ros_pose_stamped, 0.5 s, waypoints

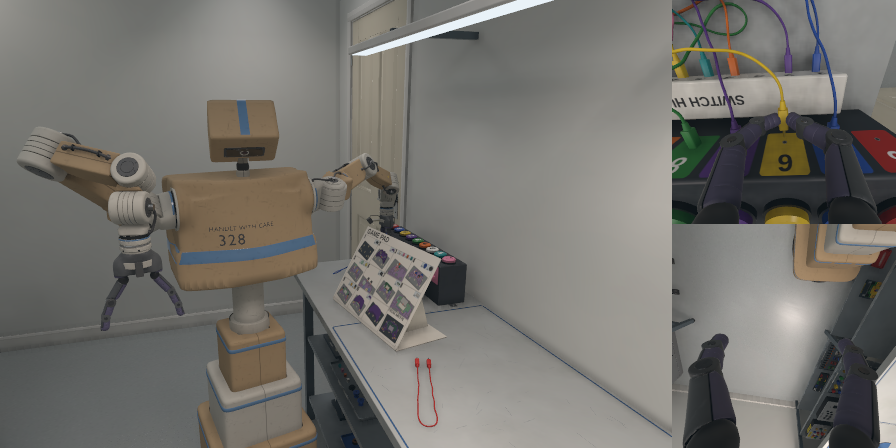R 338 -319 270, 0 0 -100, 0 100 0, 126, tips 0 -74 146, 0 74 147. L -267 693 106, 0 0 -100, -98 19 0, 3, tips 0 10 144, 0 -10 145. Base. Camera 1306 -363 699, -86 44 -25, 46 89 0
right_pose: {position: {x: 0.3375, y: -0.3191, z: 0.2700}, orientation: {x: 0.000, y: -1.000, z: 0.000, w: 0.001}}
right_gripper: {position: 0.1261}
right_thumb: {thumb_x: 0.0000, thumb_y: -0.0744, thumb_z: 0.1461}
right_index: {index_x: 0.0000, index_y: 0.0737, index_z: 0.1467}
left_pose: {position: {x: -0.2672, y: 0.6931, z: 0.1056}, orientation: {x: 0.637, y: -0.771, z: 0.003, w: 0.001}}
left_gripper: {position: 0.0035}
left_thumb: {thumb_x: 0.0000, thumb_y: 0.0096, thumb_z: 0.1443}
left_index: {index_x: 0.0000, index_y: -0.0105, index_z: 0.1452}
base: {forward: 0.0000, left: 0.0000, turn_left: 0.000}

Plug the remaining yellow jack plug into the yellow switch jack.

right_pose: {position: {x: 0.3373, y: -0.3186, z: 0.2702}, orientation: {x: 0.000, y: -1.000, z: 0.000, w: 0.001}}
right_index: {index_x: 0.0000, index_y: 0.0736, index_z: 0.1468}
left_pose: {position: {x: -0.2658, y: 0.7003, z: 0.1063}, orientation: {x: 0.637, y: -0.771, z: 0.002, w: 0.001}}
left_gripper: {position: 0.0000}
left_thumb: {thumb_x: 0.0000, thumb_y: -0.0250, thumb_z: 0.1194}
left_index: {index_x: 0.0000, index_y: 0.0385, index_z: 0.1013}
